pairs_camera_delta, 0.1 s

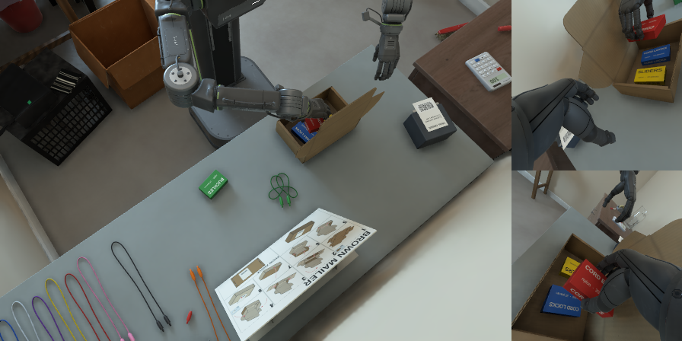R 179 -174 1151, 3 32 95, 91 -39 10, 50, tips 12 9 104, 18 71 106, 3 71 105, -11 71 102, -23 74 92. L 394 -334 1172, -1 39 92, 0 -92 39, 62, tips 13 -2 104, 18 -76 105, 3 -77 105, -11 -77 102, -22 -75 92. Base. Camera 1939, 1 -33 -94

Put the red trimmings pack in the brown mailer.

R: position x=+52 y=-34 z=+22 rotation rx=+0.2 ry=-1.6 rz=-6.3 grip=-14 thumb thumb_x=+0 thumb_y=+16 thumb_z=-2 index index_x=+0 index_y=-7 index_z=+0 middle middle_x=+0 middle_y=-6 middle_z=-1 ring ring_x=+0 ring_y=-2 ring_z=+0 little little_x=+0 little_y=+1 little_z=-1 | L: position x=+0 y=+0 z=+0 grip=+1 thumb thumb_x=+0 thumb_y=+0 thumb_z=+0 index index_x=+0 index_y=+0 index_z=+0 middle middle_x=+0 middle_y=-1 middle_z=+0 ring ring_x=+0 ring_y=+0 ring_z=+0 little little_x=-1 little_y=-4 little_z=-2 | base forward=+0 left=+0 turn_left=+0.0
